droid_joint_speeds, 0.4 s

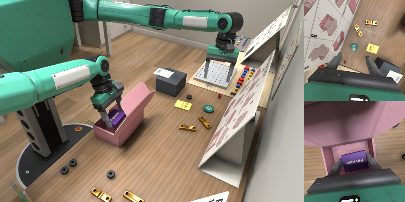R joints 96 24 -106 118 -110 77 -83, 504 -32 73, 30 1 -95, 2 -100 0, 74. L joints 82 31 -65 58 80 -98 -53, 772 293 167, 4 -15 -99, -97 -23 0, 78. Torso joints 577. Base. Camera 909 -479 632, -38 68 -63, 86 50 2

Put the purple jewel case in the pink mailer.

[-0.18, -0.04, -0.13, -0.11, -0.22, -0.10, 0.03, 0.21, 0.00, 0.00, 0.00, 0.00, 0.00, 0.00, 0.00, 0.29, 0.000, 0.000, 0.000, 0.000]
